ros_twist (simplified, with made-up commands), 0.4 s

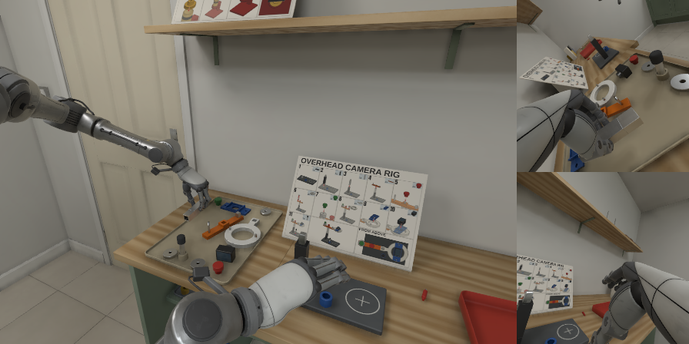R 709 79 224, 46 59 -66, 75 14 64, 104, tips 9 -10 133, 25 112 135, 6 113 135, -11 113 131. L 357 612 86, 3 10 -99, -93 38 1, 20, tips 15 -31 134, 26 -68 135, 8 -68 136, -11 -45 61. Base. Camera 640 -343 624, -5 92 -38, 100 5 -1

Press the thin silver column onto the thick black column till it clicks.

right_twist: {linear: {x: 0.000, y: -0.001, z: 0.000}, angular: {x: 0.00, y: 0.00, z: 0.00}}
right_gripper: {position: 0.104}
right_thumb: {thumb_x: 0.000, thumb_y: 0.000, thumb_z: 0.000}
right_index: {index_x: 0.000, index_y: 0.000, index_z: 0.000}
right_middle: {middle_x: 0.000, middle_y: 0.000, middle_z: 0.000}
right_ring: {ring_x: 0.000, ring_y: 0.000, ring_z: 0.000}
left_twist: {linear: {x: 0.146, y: -0.130, z: 0.143}, angular: {x: 0.60, y: -0.24, z: -0.02}}
left_gripper: {position: 0.005}
left_thumb: {thumb_x: 0.000, thumb_y: 0.003, thumb_z: 0.000}
left_index: {index_x: 0.000, index_y: 0.000, index_z: 0.000}
left_middle: {middle_x: 0.000, middle_y: 0.000, middle_z: 0.000}
left_ring: {ring_x: 0.000, ring_y: -0.005, ring_z: -0.002}
cmd_vel: {linear: {x: 0.000, y: 0.000}, angular: {z: 0.000}}
